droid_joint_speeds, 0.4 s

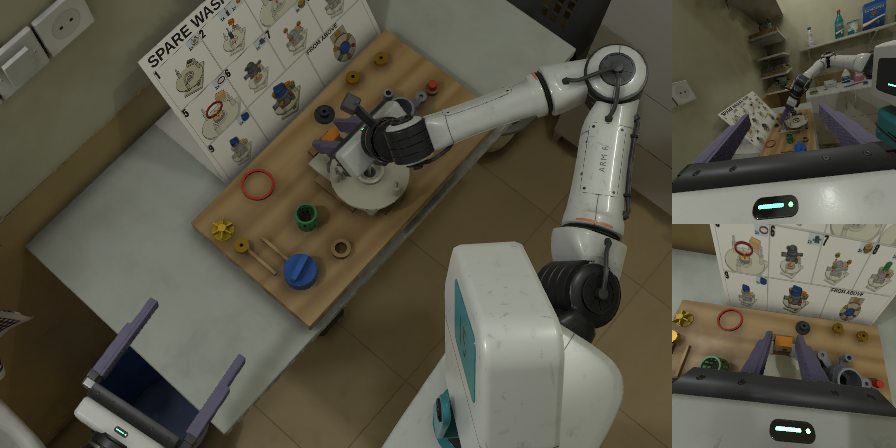R joints 118 69 -123 124 -123 63 72, 525 -324 102, 62 -8 -78, -12 -99 0, 43. L joints 39 38 -5 109 -60 76 -42, 432 108 328, 7 -100 -7, -99 -6 -9, 128. Torso joints 342. Camera 90 216 1493, 22 -28 -93, -81 -58 -2

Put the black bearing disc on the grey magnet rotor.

[0.13, -0.18, 0.02, -0.56, 0.57, 0.04, -0.40, 0.72, 0.01, 0.00, 0.00, 0.00, 0.00, 0.00, 0.00, 0.00, -0.002]
